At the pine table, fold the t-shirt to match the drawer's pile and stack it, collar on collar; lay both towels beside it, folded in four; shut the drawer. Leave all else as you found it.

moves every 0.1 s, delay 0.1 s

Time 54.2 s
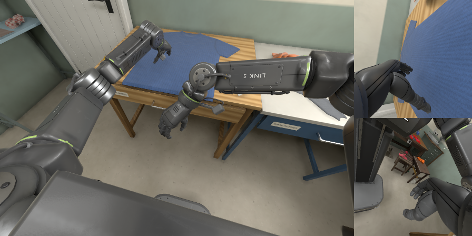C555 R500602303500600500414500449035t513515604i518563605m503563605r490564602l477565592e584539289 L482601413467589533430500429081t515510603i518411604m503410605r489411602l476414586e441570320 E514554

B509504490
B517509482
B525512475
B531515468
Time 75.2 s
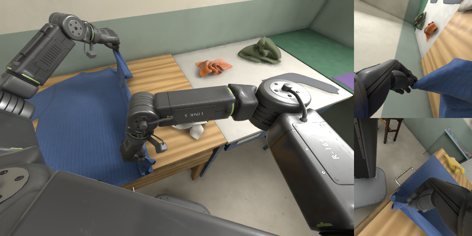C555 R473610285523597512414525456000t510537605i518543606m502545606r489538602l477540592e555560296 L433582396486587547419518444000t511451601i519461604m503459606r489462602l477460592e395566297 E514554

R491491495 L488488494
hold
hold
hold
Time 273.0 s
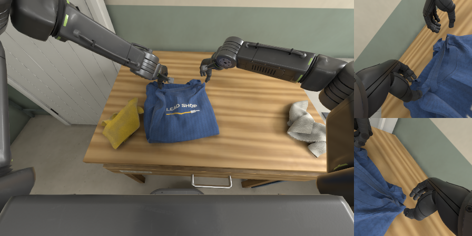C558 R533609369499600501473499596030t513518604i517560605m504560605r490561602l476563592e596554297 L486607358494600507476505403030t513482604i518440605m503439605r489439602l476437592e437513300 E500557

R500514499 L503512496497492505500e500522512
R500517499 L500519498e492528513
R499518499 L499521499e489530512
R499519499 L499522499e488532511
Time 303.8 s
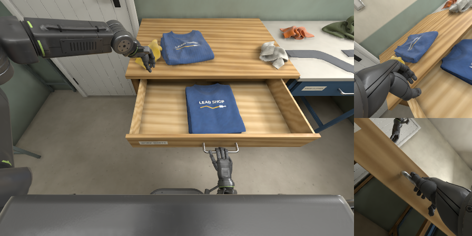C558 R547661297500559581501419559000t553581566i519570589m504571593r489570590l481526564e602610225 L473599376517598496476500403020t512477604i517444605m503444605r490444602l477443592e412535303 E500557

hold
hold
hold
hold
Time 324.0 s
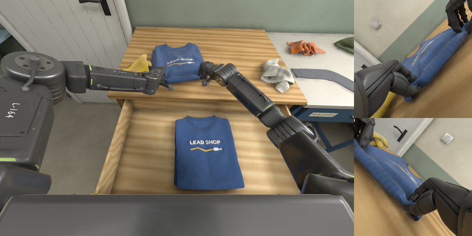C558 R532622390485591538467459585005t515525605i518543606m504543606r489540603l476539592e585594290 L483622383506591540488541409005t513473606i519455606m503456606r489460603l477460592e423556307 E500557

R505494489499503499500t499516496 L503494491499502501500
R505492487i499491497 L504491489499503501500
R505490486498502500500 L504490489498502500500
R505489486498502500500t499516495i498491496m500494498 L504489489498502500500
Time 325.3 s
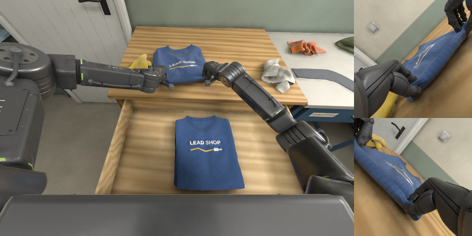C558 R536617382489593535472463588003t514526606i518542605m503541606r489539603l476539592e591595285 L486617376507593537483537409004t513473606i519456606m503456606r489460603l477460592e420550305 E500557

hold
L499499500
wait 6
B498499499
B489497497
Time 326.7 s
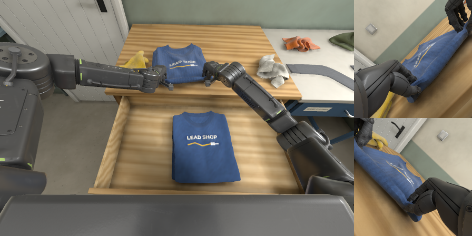C559 R536617380489593535472463589003t514526606i518542605m503541606r489539603l476539592e592594282 L486617375507593536483537409004t513473606i519456606m503456606r489460603l477460592e420550303 E500557

B447485485
B452486486
B462489488
B474493492
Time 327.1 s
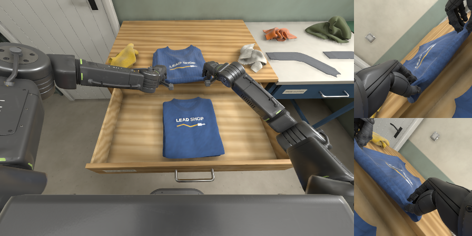C558 R536617382488593536472463588003t514526606i518542605m503541606r489539603l476539592e590595286 L486617376506593537483537409004t513473606i519456606m503456606r489460603l477460592e419551306 E500557

B489497497
hold
hold
hold
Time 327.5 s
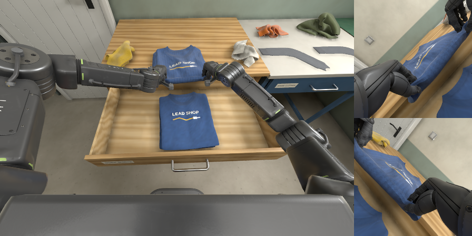C558 R536617382489593535472463588003t514526606i518542605m503541606r489539603l476539592e590595286 L486617377507593537483537409004t513473606i519456606m503456606r489460603l477460592e420551307 E500557

R500497496501500500500
hold
hold
hold
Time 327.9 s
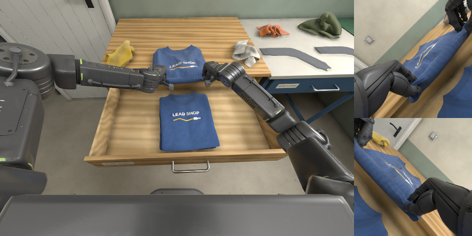C558 R536617382489593536472463588003t514526606i518542605m503541606r489539603l476539592e591595285 L486617376507593537483537409004t513473606i519456606m503456606r489460603l477460592e419550306 E500557

hold
hold
hold
R501498488 L500498489
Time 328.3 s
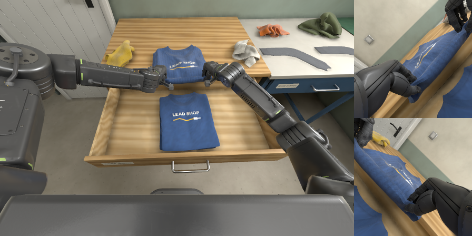C558 R536617382489593536472463588003t514526606i518542605m503541606r489539603l476539592e591595284 L486617376507593536483537409004t513473606i519456606m503456606r489460603l477460592e420550305 E500557

R502498478 L501498479
R502498470499499500500 L502498472
R502497467 L503498469499500500500e493498496
R503498467 L503498468e493498497
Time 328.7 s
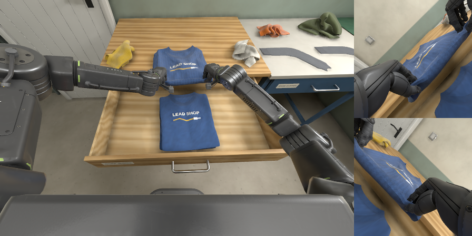C558 R536617376489593536472463588003t514526606i518542605m503541606r489539603l476539592e594596281 L486617371507593537483537409004t513473606i519456606m503456606r489460603l477460592e418551304 E500557

R503498467499499499500e510500489 L503498468e494496497
R503498467e516501483 L503498468499500500500
R503499467 L502498469
R503498467499499500500 L502498469499500500500
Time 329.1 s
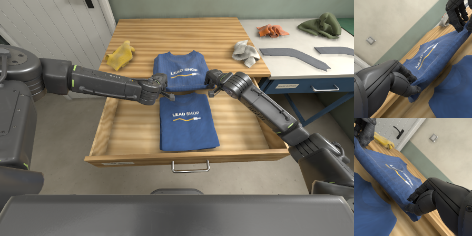C558 R537616366489593535470464588003t514526606i518542605m503541606r489539603l476539592e599597275 L487616361507593536483536408004t513473606i519456606m503456606r489460603l477460592e415550304 E500557

R502498467 L503498469
R502498467e509500487 L503498468499500500500e497499499
R502498467499499500500e514497483 L502498469
R503498467 L502498469499501501500
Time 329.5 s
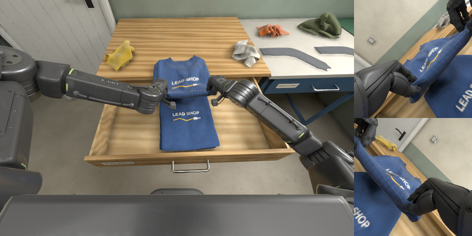C558 R538616355489593534470464588003t514526606i518542605m503541606r489539603l476539592e604597269 L488616351507593535483536408004t513473606i519456606m503456606r489460603l477460592e413550303 E500557

R503499468498499500500 L502499469
R502505471497498499500 L502505471497501501500
R501511475496498499500 L502511475496502501500
R501516477496497498500 L502516478495503501500
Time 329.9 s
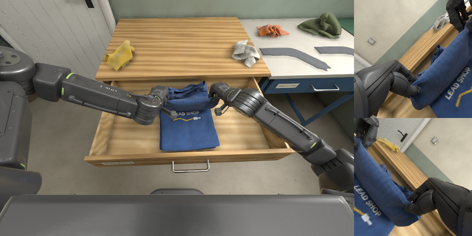C558 R539616345488594532469466589003t514526606i518542605m503541606r489539603l476539592e609595263 L489616341506594534482535408004t513473606i519456606m503456606r489460603l477460592e413550303 E500557

R502517479496497498500 L502518479495503501500e501508501
R502517479496497498500 L501518479496503501500e502508501
R501518479496497498500 L501518479496503501500e503509501
R501518479495497498500 L501518479496503501500e502509501
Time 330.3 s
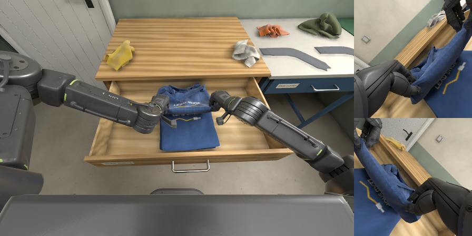C558 R539621338489596528465470589003t514526606i518542605m503541606r489539603l476539592e611595259 L489622334506596529479529407004t513473606i519456606m503456606r489460603l477460592e413553303 E500557

R501517480495497498500 L501517480495503501500
R501512485 L501512485
hold
L500502496
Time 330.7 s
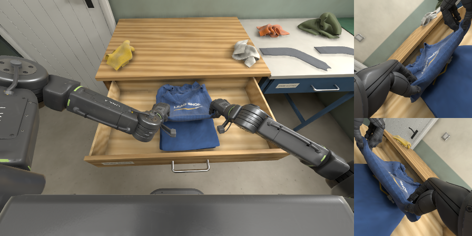C558 R540627332491597523462475589003t514526606i518542605m503541606r489539602l476539592e613594255 L490627328506597524476525406004t513473606i519456606m503457606r489460603l477460592e414556303 E500557

hold
hold
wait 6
R500505492498499499500 L500505492498501500500
R500510485495497498500 L501510485495502501500
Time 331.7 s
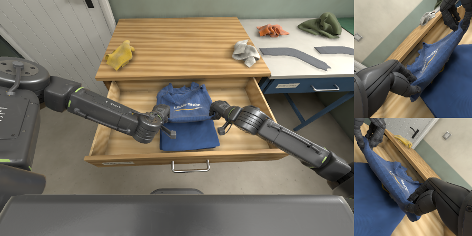C558 R540628331491597522462476589003t514526606i518542605m503541606r489539602l476539592e613594255 L490628327506597523475524406004t513473606i519456606m503457606r489461603l477460592e414556303 E500557

R501515480493496497500 L501515480493503502500
R501516478493496496500 L502516478492504502500
R501517477493496496500 L502517478492504502500e504504502
R501517477492496496500 L502517477492504502500
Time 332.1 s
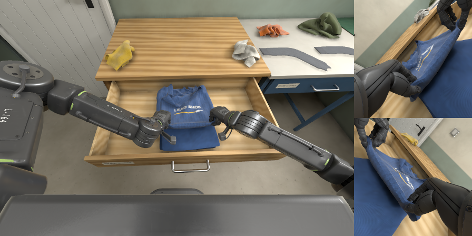C558 R540633325493599515457484589003t514526606i518542605m503541606r489539602l476539592e614593254 L490633321505599516472516405004t514474606i519456606m503457606r489461603l477460592e415559303 E500557

R501517477492496496500 L501517477492504503500
R501516478492497497500 L501517478492504503500
R501515481493497497500 L501515481492503503500
R501513484493498496500 L501513484493502502500
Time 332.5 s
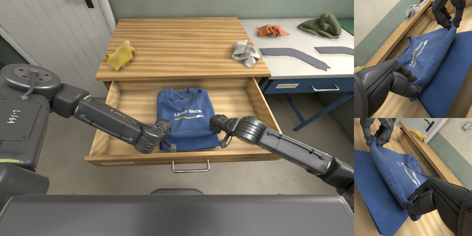C558 R541639317497600506453493588003t514526606i518542605m503541606r489539602l476539592e615593252 L491639314502600507467507406004t514474606i519456606m503457606r489461603l477460592e416561304 E500557

R501511486494498496500 L501511486493502502500
R500511487494498496500 L501511487493502502500
R500511487494498497500 L501511487493502502500e506500503
R500511487494498497500 L501511487494502502500
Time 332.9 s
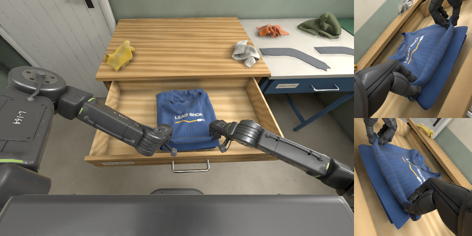C558 R541643313501600499451501587003t514526606i518542605m503541606r489539602l476539592e615593251 L491643309500600499465498406004t514474606i519456606m503457606r489461603l477460592e418563304 E500557

R500510487494499497500 L501510488494502502500
R500510488494499496500 L501510488494501503500
R500507491495499497500 L500507491495501502500
R500505494
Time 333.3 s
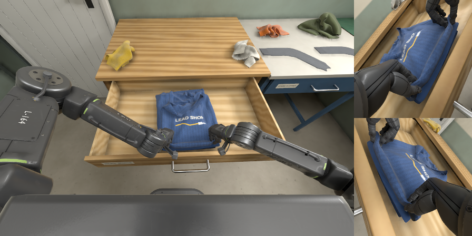C558 R541646309505600493450509586003t515526606i518542605m503540606r489538602l476539592e615594252 L492646305497600492463491407004t514474606i519456606m503457606r489461603l477460592e420564305 E500557

Lm501505498
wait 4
R500502498
hold
hold
R500502498500500500500t499514496i500494498m501498499r500502500l500502500 Lt500483495i499505498m500503498r500498500l500498500
R500502499t498506497i500504500m500506500r500506500l498508501 L500502499t499492497i499497499m500495499r500494499l499492501
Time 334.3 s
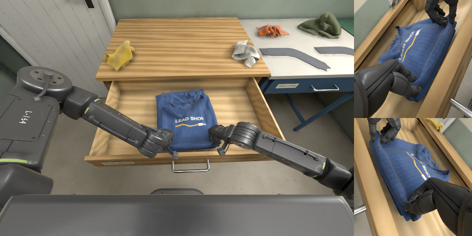C558 R542647308505599491450511586002t515526606i518541605m503540605r490538602l476539592e615594252 L492647304496599490463490408004t514474606i519456606m503458606r489461603l477460592e421564305 E500557

R500502500t498499498i500512500m500516501r499515500l499518501 L500502500t498501499i499489500m500488500r500486500l499484501
Rt497496499i500514500m500513500r500516500l500516500 L499502501t498504499i499489499m501487500r500485500l500483500
R499502502i500516499m500514500l501510499 L499501502t499505499i499488499m501488500l501489499
Rt498497500i500514499m501510500r500507500l501505499 L499501503t499505499i500490499m501491500r500493500
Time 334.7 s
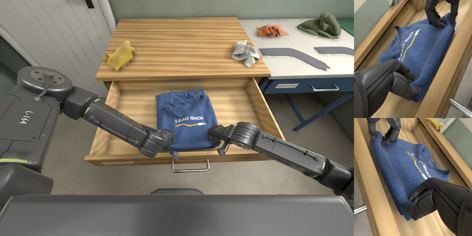C558 R542647309505599491450510586015t513523605i518549605m503552605r489553602l476556593e614594253 L492647305496599490463489408015t513476605i518449605m503447605r489448602l476444593e421564306 E500557

R499495503i500512500m501509501r500503500l501502499 L499495503t500502499i500491500m500493500r500495500
R500487503t499500500i500509500r500502500 L499487503i500493501m500495501
R500479503t500501500r500502500 L499479503t500496500i500495501r501500500l500502500
R500475503t501506499i500501501m499500500r500499500l500499500 L500475503t500492499i500502500m500501500r500502500
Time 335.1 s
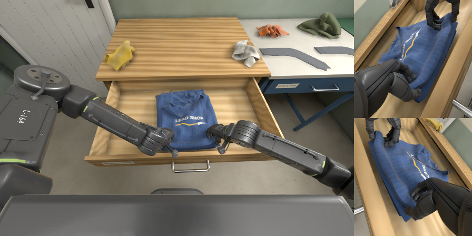C558 R541645309505599491450511586028t512521605i518562604m504561605r489557602l477558592e614594253 L492645305496599490463489408027t513479604i517439605m504440605r489442602l477442592e420563305 E500557

R499472506t501510498i500495501m499497500 L500473506t501488498i500506500m500504500r500503500e496477501
R499471513t501512497i500493500m499495499 L499471513t501489497i500507499m500504499e496474500
R499470519t500496500i500499500m500498500r500501500l500501500 L499470519t501493498e494472500
R499470522i500498500m500498500r500501500 L499469522t499507502i500498501m500499501r500499500l500499500e495472497
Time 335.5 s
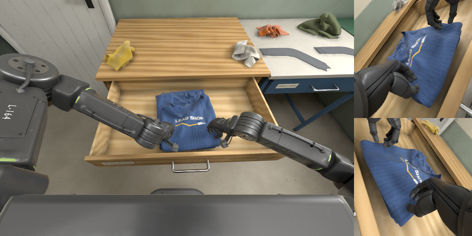C558 R541636312505599491450510586014t513531602i518558605m503558605r489556602l477557592e615592255 L492636308496599490463489408011t514467602i517445604m504443605r489445602l477444592e419556305 E500557

R498474529501500501500t500491502 L498475525501501500500t499512503i500498501m500500501r500498500l500498500e494477497
R498481537504500502500t500496501 L498483528503503499500e493485496
R497488545506500503500e489503521 L499491531505505498500e493491496
R496491549507500504500 L499494533505506497500r500499500e495493497
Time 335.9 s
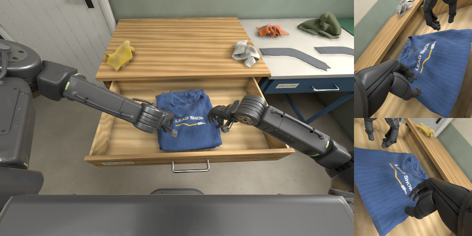C558 R541628322504600493449508586022t513522604i518557605m503557605r489557602l477558592e613590262 L491628317496600492461491408021t513477604i517443605m504443605r489444602l477442592e416548304 E500557

R496492550507499504500 L499495534505506497500
R497494550508499504500 L498496533505506497500
R497495550508499504500 L498497533506506497500
R497494551508500504500 L498497533506506497500
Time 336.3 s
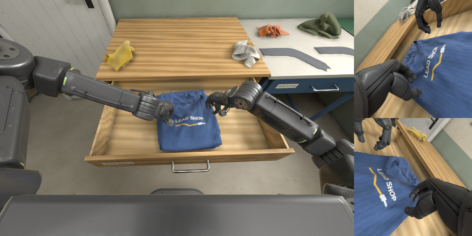C558 R540626339500600500448500586022t513522604i518557605m503557605r489557602l477558592e608592269 L491627328499600497455497411022t513478605i517443605m504443605r489443602l477442592e415546303 E500557

R496494551508500505500 L498497533506505497500
R497494551508500505500 L499496533505505497500e500498500
R497494550508500504500 L499496534505506497500e503496501
R497494550508500504500 L499496534505506497500
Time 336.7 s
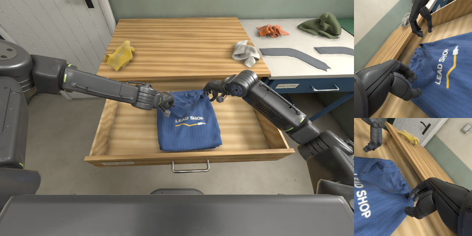C558 R539624357494600508448490585022t513522604i518557605m503557605r489557602l477558592e602593276 L491626340502600503449504414022t513478605i517443605m504443605r489443602l477442592e414546303 E500557

R498495540507500503500 L499497527505505498500
R498497524
L499498506
hold
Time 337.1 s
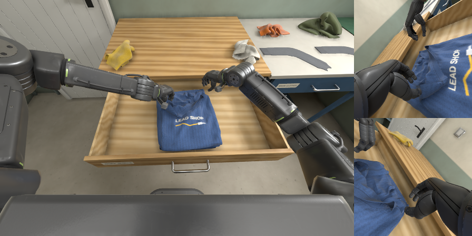C558 R538623369491599514449484584022t513522604i518557605m503557605r489557602l477558592e597592282 L491625348505600507445508417022t513478605i517443605m504443605r489443602l477442592e415545303 E500557

hold
hold
R499503497500504500500t500496500i500504500m500504500r500504500l500505500 L503506496503501498500t500503500i500497500m500497500r500497500l500496500
R498506495499509500500m500505500r500505500 L507511493506501496500t500505500i500495500m500495500r500495500l500495500
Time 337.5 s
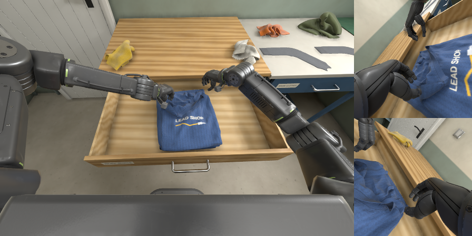C558 R538623369491598515449483584023t513522604i518557605m503557605r489557602l477559592e596592282 L491625349505600508445509417022t513478605i517443605m504443605r489443602l477442592e415545303 E500557

R496509493499512500500t500496500 L509515490508502494500i500496500
R496509493499513499500 L510516490509502493500
R496510493499514499500 L509517490509502493500
R496510493499514499500 L510517490510502493500
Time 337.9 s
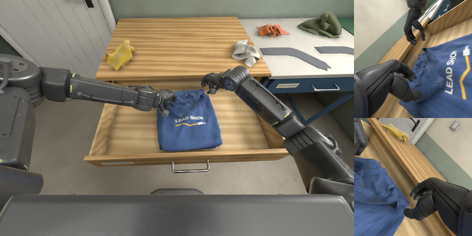C558 R537625368493599515460484590031t513518604i518561605m503561605r489562602l476563592e595595281 L494630346511598516444519420032t512483605i517439605m504438605r489438602l476437592e412554302 E500557

R496510493498514499500 L510518490510502493500
R496510493498513499500 L509517491509502494500
R498512495499509500500 L507518494507502495500e500528493
R498514498500505500500 L503517497
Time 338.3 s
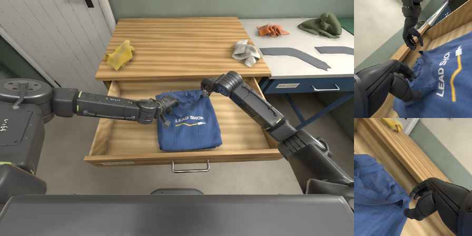C558 R536629366496599513475486596031t513517604i518561605m503561605r489562602l476563592e592599280 L498636344519595525444532424032t512483605i517439605m504438605r489438602l476437592e410567299 E500557

R499516499 L502518499
R500517501 L501517500
R500517501 L500517501
R500516501 L499516501
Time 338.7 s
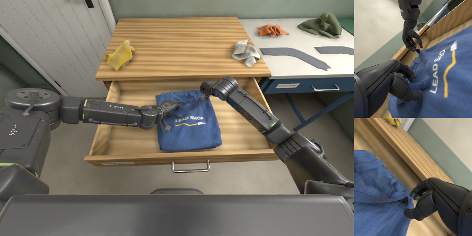C558 R536635366497599513477486596031t513517604i518561605m503562605r489562602l476563592e590601279 L499642344521594528444534425032t512483605i517439605m504438605r489438602l476437592e411573298 E500557

R500511500 L499511501
L500506500
hold
hold
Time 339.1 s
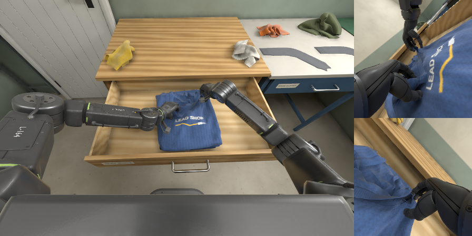C558 R536638366497599514477486596031t513517604i518561605m503562605r489562602l476563592e590602278 L498645344521594528444535425032t513483604i517439605m504438605r489438602l476437592e412576297 E500557

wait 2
Rt500502500m500499500r500499500l500498500 Lt500498500i500501500m500502500r500502500l500502500
Rt500505500i500496500m500495500r500495500l500494500 Lt500495500i500505500m500505500r500505500l500505500
hold
Rt500504500m500495500r500495500l501495500 L500500500t500496500i500505500m500505500r500505500l500505500
Rt500504500i500496500m500495500r500495500l501495500 Lt500496500i500505500m500505500r500505500l500505500
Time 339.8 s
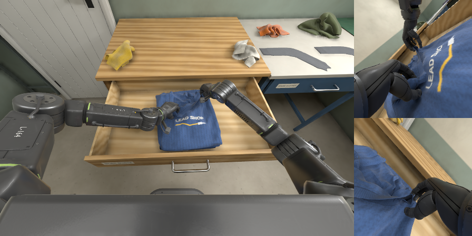C558 R536638366497599514477486596024t513521604i518558605m503558605r489558602l476559592e589602278 L498645344521594527444534425024t513479604i517442605m504442605r489442602l476441592e412576297 E500557

Rm500495500r500495500l500495500 Lt500496500i500505500m500505500r500505500l500506500
Rt500503500i500496500m500495500r500495500l500495500 L500500500i500505500m500505500r500505500l501506500
Rt500504500i500496500m500495500r500495500l500495500 Lt500496500i500505500m500505500r500505500l501506500
Rt500504500i500496500m500495500r500495500l500495500 Lt500496500i500505500m500505500r500505500l500506500
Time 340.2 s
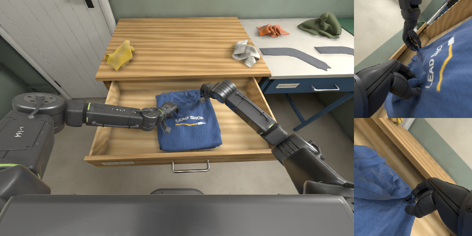C558 R536638366497599514477486596016t513525604i518554605m503552605r489552602l477553592e589602278 L498645344521594528444534425015t513475604i517448605m504448605r489447602l476447592e412576297 E500557

Rt500504500i500496500m500495500r500495500l500495500 Lt500496500i500505500m500505500r500505500l500505500
Rt500504500i500496500m500495500r500495500l500495500 Lt500496500i500505500m500505500r500505500l500505500
Rt500504500i500496500m500495500r500495500l500495500 Lt499495500i500506500m499506500r500505500l500506500
Rt500504500i500496500m500495500r500495500l500495500 Lt499495500i500506500m499506500r500506500l500506500
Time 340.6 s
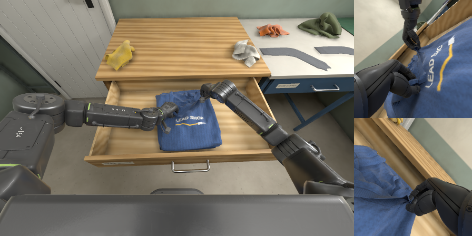C558 R536638366497599514477486596006t513529604i518550605m503546605r489546602l477547592e590602278 L498645344521594528444535425005t513471604i517454606m504454606r489453602l477454592e412576297 E500557

Rt500505500i500495500m500495500r500495500l500495500 Lt500495500i500506499m500506500r500506500
Rt500505500i500495500m500494500r500495500 Lt500493499i500506498m500506499r500505500
Rt500506500i500494500 Lt500494498i500504499m501504498
Rt500507499i500493498 Lt501488496i499506498m501506497
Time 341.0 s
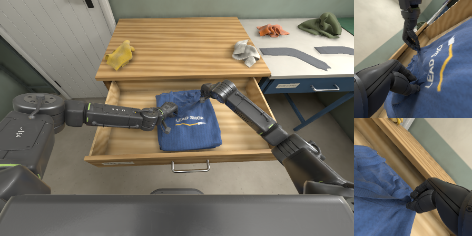C558 R536638366497599514477486596000t513532605i518546606m503541606r489540602l476541592e589602278 L498645344521594528444535425001t513470606i518457606m503458607r489460603l477460592e412577297 E500557

Ri500492498 Lt501483495i499509497m501507497
Rt500510497i499494498m501498498 Lt501483495m501507497
Rt501515495i499493497m501497498
Rt501517494i498491497 Lt501483494
